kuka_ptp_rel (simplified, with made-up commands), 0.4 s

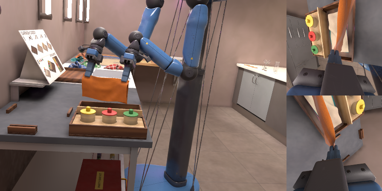R joints -25 17 101 9 -92 -115, 548 41 1036, 32 32 -89, 53 72 45, 2. L joints -29 -7 130 -28 -112 -21, 395 151 1036, 32 31 -89, -53 -72 -44, 2. Torso joints 796. Base. Camera 857 1257 1286, -44 -86 -26, -90 43 10

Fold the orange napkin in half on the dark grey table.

R: PTP_REL {A1 -4.31, A2 6.09, A3 -9.48, A4 0.18, A5 2.88, A6 -3.28}
R: GRIP(3.0)
L: PTP_REL {A1 6.08, A2 -1.02, A3 0.65, A4 0.38, A5 0.35, A6 1.54}
L: GRIP(3.1)
